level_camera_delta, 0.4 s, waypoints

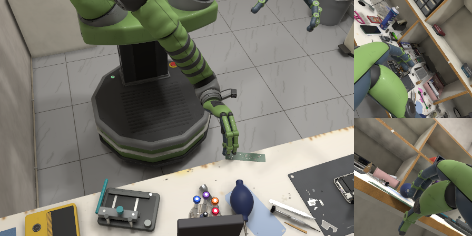R 146 801 537, 12 55 -82, 12 -83 -54, 52, tips 15 7 146, 23 74 144, 6 74 143. L 253 472 696, -27 29 -92, -96 -14 24, 118, tips 15 27 141, 23 -110 144, 6 -110 144. Camera 800, 0 78 63, 100 0 0

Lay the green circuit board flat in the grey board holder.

R506498497478519497483t500509500i500492500m500492500 L500500500500500500500
